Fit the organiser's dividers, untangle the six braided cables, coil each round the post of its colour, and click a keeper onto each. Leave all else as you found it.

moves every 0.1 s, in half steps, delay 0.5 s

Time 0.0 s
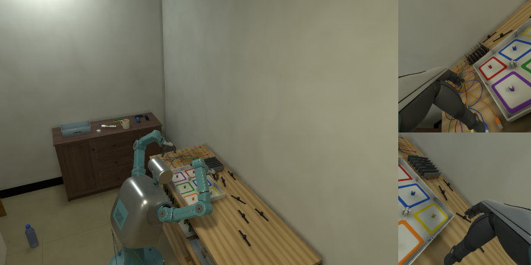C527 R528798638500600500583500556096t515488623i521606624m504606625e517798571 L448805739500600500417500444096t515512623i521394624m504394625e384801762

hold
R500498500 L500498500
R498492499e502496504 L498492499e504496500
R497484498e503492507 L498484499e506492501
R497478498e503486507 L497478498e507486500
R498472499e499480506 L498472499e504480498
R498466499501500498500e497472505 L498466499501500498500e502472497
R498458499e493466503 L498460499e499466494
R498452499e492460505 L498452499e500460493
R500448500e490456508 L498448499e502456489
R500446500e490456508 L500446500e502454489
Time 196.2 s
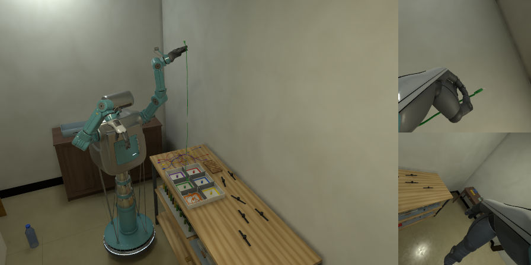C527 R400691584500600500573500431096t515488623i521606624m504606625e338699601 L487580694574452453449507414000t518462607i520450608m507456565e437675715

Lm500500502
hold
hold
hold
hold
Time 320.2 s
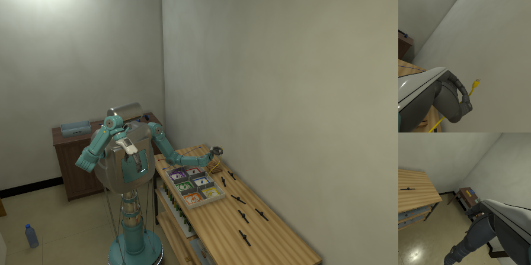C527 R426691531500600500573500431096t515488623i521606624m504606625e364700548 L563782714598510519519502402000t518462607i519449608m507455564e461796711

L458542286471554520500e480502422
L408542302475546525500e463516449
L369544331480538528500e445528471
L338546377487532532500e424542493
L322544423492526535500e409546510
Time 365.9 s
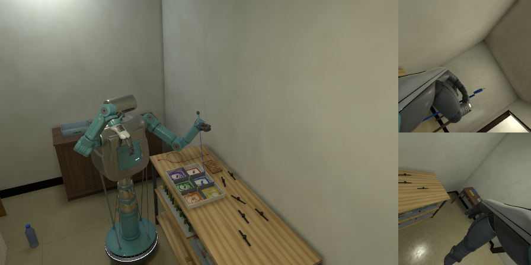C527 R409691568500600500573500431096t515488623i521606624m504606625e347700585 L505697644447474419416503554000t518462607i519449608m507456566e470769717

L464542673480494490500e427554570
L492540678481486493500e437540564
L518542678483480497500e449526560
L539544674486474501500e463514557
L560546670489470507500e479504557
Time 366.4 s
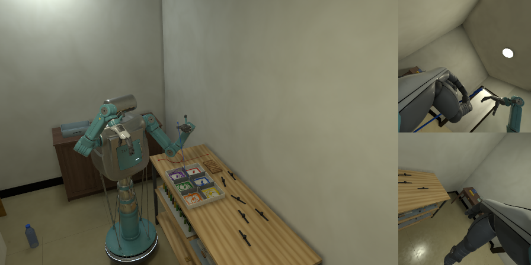C527 R409691568500600500573500432096t515488623i521606624m504606625e347700585 L471709670425473439434521572000t518462607i519449608m507455565e454790729

L576550667491468511500e494496560
L601554656493464519500e507486561
L624556642495462527500e519478561
L649558613498464534500
L669556580498464538500
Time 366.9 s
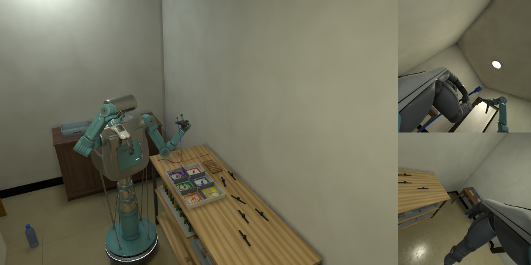C527 R409691568500600500573500431096t515488623i521606624m504606625e347700585 L470719715434466433425534557000t518462607i519449608m507455565e438799745

L684552536497464543500
L690550497495464546500
L683550455495466546500
L672548423496468545500
L654548391499472539500
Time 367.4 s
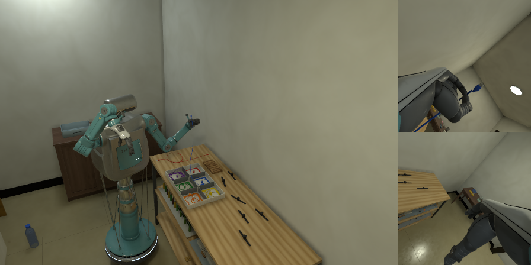C527 R409691568500600500573500432096t515488623i521606624m504606625e347700585 L499733752465452420407521529000t518462607i519449608m507455565e440795760

L633548368500474535500i501505497
L606548347504478528500
L580546331508484521500
L548544318512490515500
L521544313514494508500
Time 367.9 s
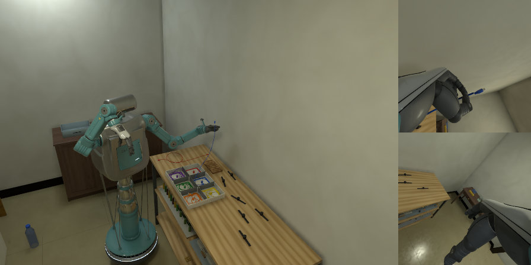C527 R409691568500600500573500431096t515488623i521606624m504606625e347700585 L551747747512442419402481499000t518462607i519449608m507455565e457786755

L486544313517498503500
L458544317519504500500
L427542333521508496500i500504497e451528449
L407540354518514494500t500497499i500503498m499501501e451538496
L398540388516518493500m499501502e457542528
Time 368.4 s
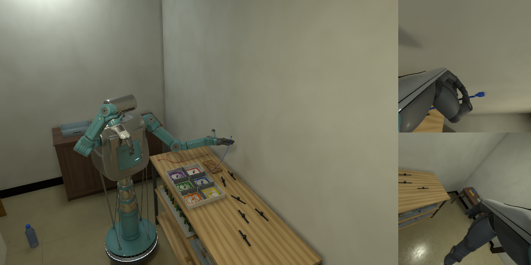C527 R409691568500600500573500431096t515488623i521606624m504606625e347700585 L573758710533449420408464485000t518462607i520449608m507455565e462783737

L404536420513522494500e467534531
L427524451509526494500m500500502
L455514474506528494500
L479506492505520496500t501497498i501504497
L494502499i501503498
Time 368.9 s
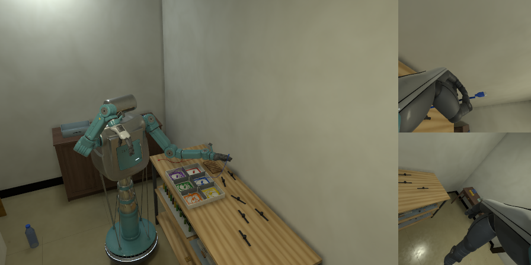C527 R409691568500600500573500431096t515488623i521606624m504606625e347700585 L558771662527463411406468485000t517462607i519449608m506456565e452790723

hold
hold
hold
hold
hold
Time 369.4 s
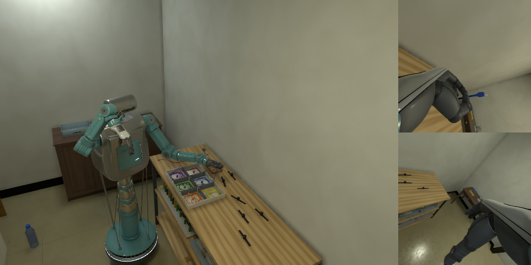C527 R409691568500600500573500431096t515488623i521606624m504606625e347700585 L543776652509469405404473500000t517462607i519449608m506456567e450792727

L502498501
hold
hold
hold
hold
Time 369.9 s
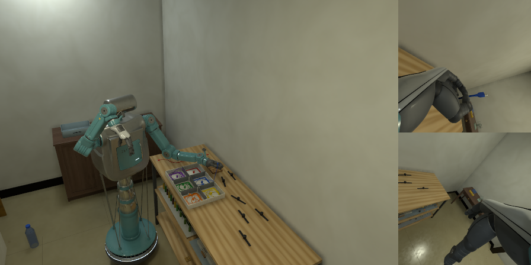C527 R409691568500600500573500431096t515488623i521606624m504606625e347700585 L543776652508469405404473501000t518462606i520449608m506456567e450792727

hold
hold
L487506494499514497500
L468510487499528497500
L438518483498536496500
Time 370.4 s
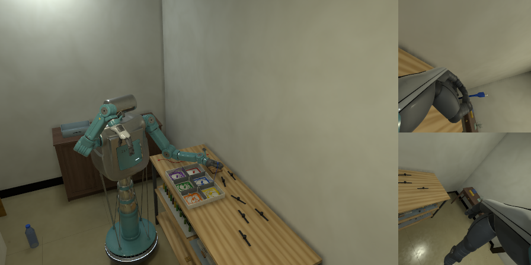C527 R409691568500600500573500431096t515488623i521606624m504606625e347700585 L544776652508469405404473501000t518462606i520449608m506456568e450792727

L407528480499538494500
L374538488499538494500
L352542503501538494500e435540552
L344544528507538493500i500504498e432536580
L344544555512538491500e434526600
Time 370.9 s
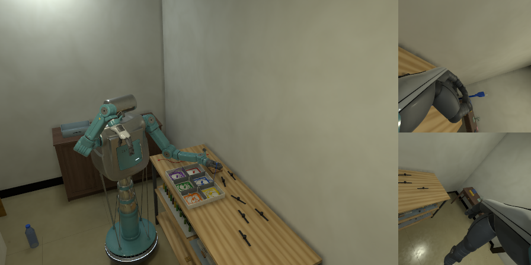C527 R409691568500600500573500431096t515488623i521606624m504606625e347700585 L540777651499469405404474510000t518462606i520449608m506456568e451792727

L351546587519540488500t500496498m500500499e437514618
L364546614525540482500i501504497m500500498
L390544641532540478500
L420544657538540472500m500500498
L459544662543542468500
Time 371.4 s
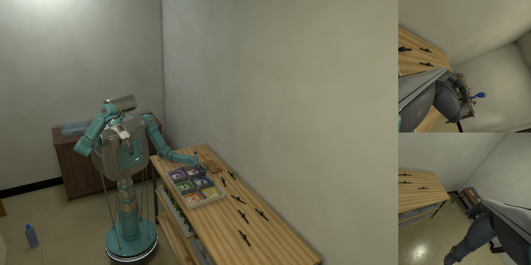C527 R409691568500600500573500432096t515488623i521606624m504606625e347700585 L503787651464473411412478543000t518462607i519449608m506456568e434801743

L495544657546540467500
L533544638551538466500
L559546618557534465500
L585546602562526461500
L604544587559520457500
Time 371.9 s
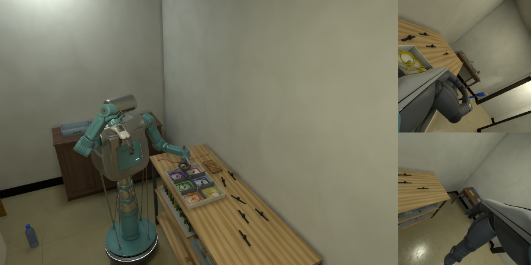C527 R409691568500600500573500432096t515488623i521606624m504606625e347700585 L472800685433505426427477564000t518462607i519449608m506456565e425793777

L630540571552516450500
L651538548542512444500
L664532509524514442500
L665526472507518443500
L640522424489524449500
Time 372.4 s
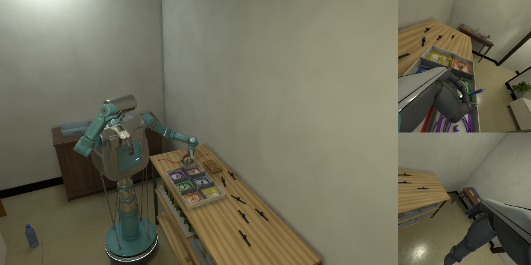C527 R409691568500600500573500431096t515488623i521606624m504606625e347700585 L484814718426556462437464569000t518462606i519449608m506456565e444775788

L601522377473532455500
L548520353463540465500
L484520361458546477500
L439522397459548487500
L425524454468546495500
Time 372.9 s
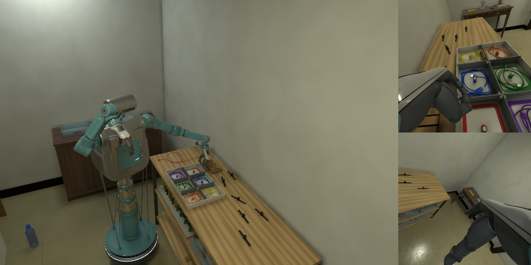C527 R409691568500600500573500431096t515488623i521606624m504606625e347700585 L524824724458590487432479571000t518462606i519449608m506456565e464771770

L436524501480542497500
L457526528493538496500
L480526537506534490500
L496524537517534484500
L503522530524536480500t500498499i500503498m500500501
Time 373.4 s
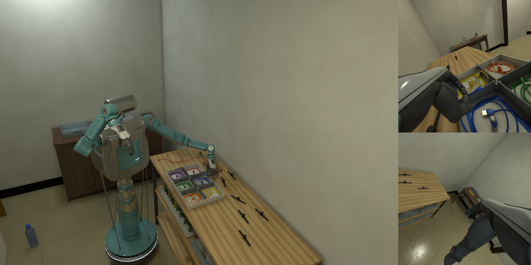C527 R409691568500600500573500431096t515488623i521606624m504606625e347700585 L526830694470591470463518591000t518462606i519449608m506456565e467777749

L506520520530538478500m500500502
L507518511534542479500i501503498
L506514501536544480500m500500502
L503510495534546479500
L498508487532546482500t500497499
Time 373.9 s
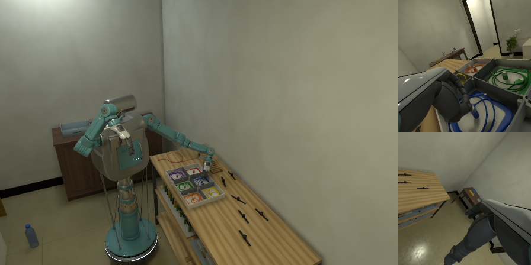C527 R409691568500600500573500431096t515488623i521606624m504606625e347700585 L518836701470594482496517598000t518462606i519449608m506456565e471772745

L495506485527540486500
L490504482521534489500
L484504483514526492500
L481504486507516497500m500500501
L480504487499508502500
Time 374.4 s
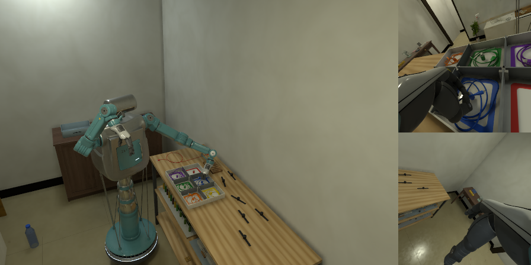C527 R409691568500600500573500431096t515488623i521606624m504606625e347700585 L520840704486598516531489594000t518462606i520449608m506456567e475767736

L479504489494502506500
L479504489492496509500
L482504491489490510500
L485502493487486513500
L490500496484484514500
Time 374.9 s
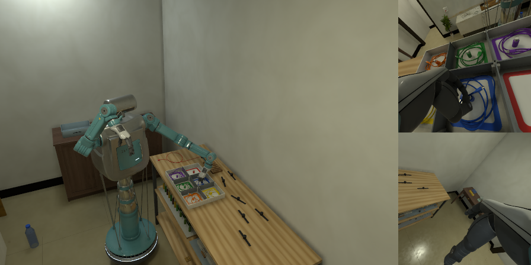C527 R409691568500600500573500431096t515488623i521606624m504606625e347700585 L518841701501594534554470579000t518462607i520449608m506456568e473768731

L492500498487488513500
L497502501493494507500
hold
L501500498
hold
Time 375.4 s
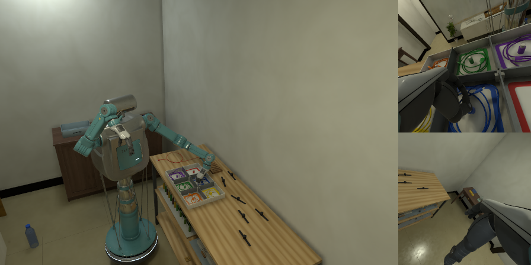C527 R409691568500600500573500431096t515488623i521606624m504606625e347700585 L513842698491596525551483584000t518462607i520449608m506456568e472771733

hold
hold
Lt500498499
Lt500499499i500501498m500500501
L500498500t500503499i499495499m500500504
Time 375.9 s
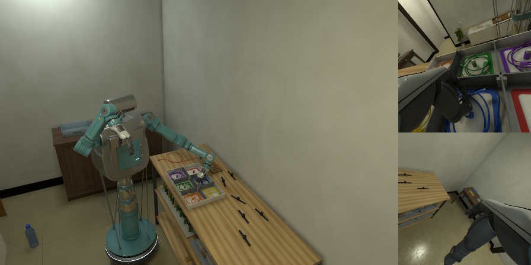C527 R409691568500600500573500431096t515488623i521606624m504606625e347700585 L512843698486597520548489587000t518462607i520449608m506456568e472770732

Lt500505500i499491500m500500506
Li499491501m500500502
Lt500503501m500500502
Li499498500
Lt500501500
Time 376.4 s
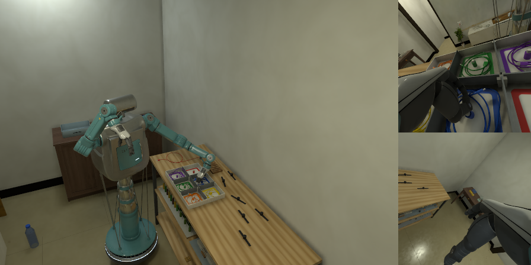C527 R409691568500600500573500431096t515488623i521606624m504606625e347700585 L512843698486597520548489587000t518462606i520449608m506456568e472770732

hold
hold
L500498500
hold
L500498500
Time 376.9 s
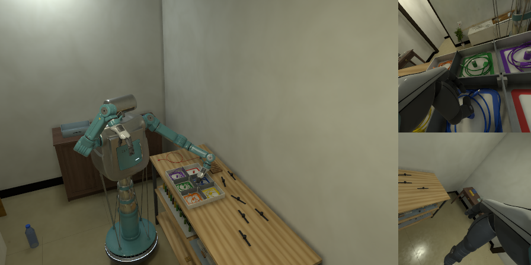C527 R409691568500600500573500431096t515488623i521606624m504606625e347700585 L512842698486597520548489587004t518466607i518439608m506456574e472770732

L502494501
L502490501t500502500i500498500
L505486503
L507480504
L507476504
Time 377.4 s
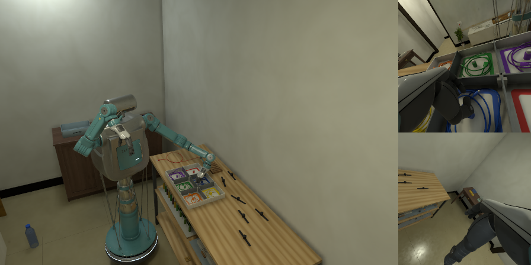C527 R409691568500600500573500431096t515488623i521606624m504606625e347700585 L512842698486597520548489587004t518467606i518439608m506456574e472770732

L505474503
L505470503
L503464502
L502462501
L500464500
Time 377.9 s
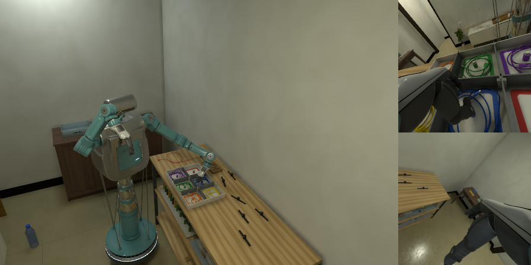C527 R409691568500600500573500431096t515488623i521606624m504606625e347700585 L513839698486597520548489587007t518469606i518437608m506456574e473770734

L502476501
L500490500
L500498500
hold
hold
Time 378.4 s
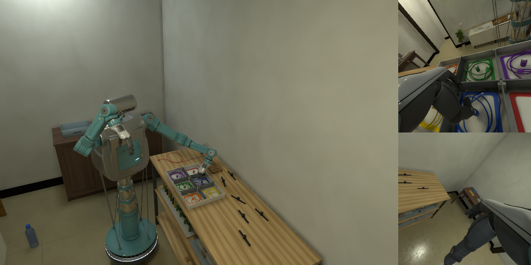C527 R409691568500600500573500431096t515488623i521606624m504606625e347700585 L514831699486597520548489587007t518469606i518437608m506456574e473769738

hold
hold
L498500499
L499502497
hold
L500500500
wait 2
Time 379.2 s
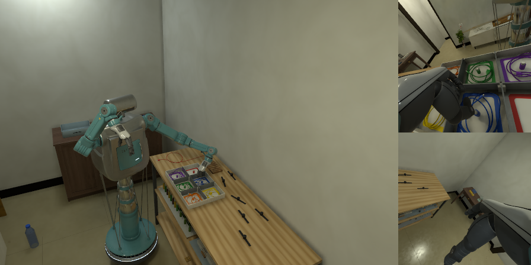C527 R409691568500600500573500431096t515488623i521606624m504606625e347700585 L514827699486597520548489587007t518469606i518437608m506456574e474769739

L504496505502494497500t500499500i500502499
L510494511507488493500t500498499i500503499m500500498
L521492523513476487500t500499500i500501500m499500500
L530492535516466482500t500497499i500502499m500500498e497498550
L541494548520452475500t500500501i500500501m500500502
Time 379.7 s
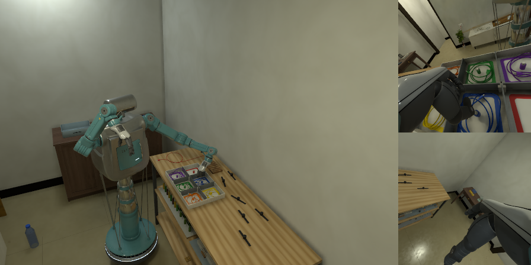C527 R409691568500600500573500431096t515488623i521606624m504606625e347700585 L514828699486597520548489587007t518469606i518437608m506456574e474769739

L547496557521440470500
L547502562518434467500i500499500m500500502
L543506564515434467500
L537512565512434470500
L535514566509434470500
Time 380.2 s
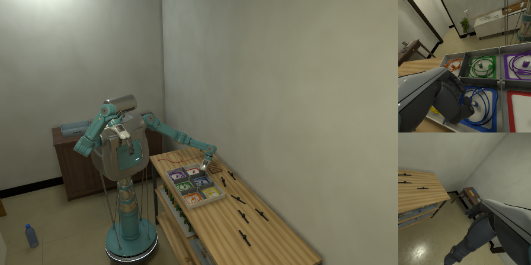C527 R409691568500600500573500431096t515488623i521606624m504606625e347700585 L519826705492596528528476593004t518467606i518439607m506456572e472769750

L530516565508434472500
L526514565505436473500
L523510566502436473500
L524506569499434471500
L524500571497430470500
